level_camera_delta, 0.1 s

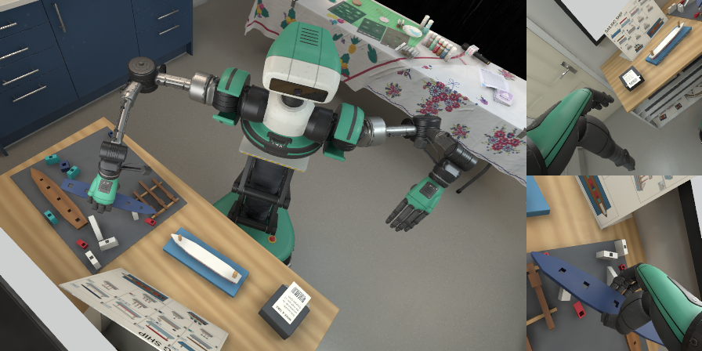R -341 1017 558, -20 92 33, -16 30 -94, 42, tips 15 18 124, 21 74 125, 4 74 125, -12 74 121, -28 70 110. L 557 782 472, 1 100 0, 70 -1 72, 96, tips 15 12 123, 21 -106 124, 4 -106 125, -13 -107 122, -28 -104 102. Base. Camera 1146, 14 81 57, 98 -17 0

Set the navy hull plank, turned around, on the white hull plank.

R525494489511483501485t501538487i499478494m500486496r500494499l500500500 L500500500 B500500500
